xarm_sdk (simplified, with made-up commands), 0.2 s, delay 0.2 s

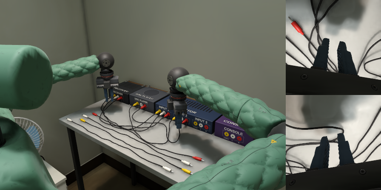R 736 149 867, 1 0 -100, -58 -81 0, 17. L 672 582 867, 0 0 -100, 79 -62 0, 17. Base. Camera 17 -521 1431, 57 72 -40, 77 -64 -5
right.set_servo_cartesian([736.3, 149.2, 866.8, -179.8, -0.2, -35.6])
right.set_gripper_position(129)
left.set_servo_cartesian([672.1, 581.7, 867.1, 179.9, 0.1, 52.0])
left.set_gripper_position(129)
base.move(0.0, 0.0, 0.0)

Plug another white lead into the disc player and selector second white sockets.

right.set_servo_cartesian([701.0, 96.5, 863.4, -180.0, -0.1, -53.3])
left.set_servo_cartesian([622.1, 609.2, 863.9, 179.9, 0.1, 69.3])
base.move(0.1, 0.1, 0.0)
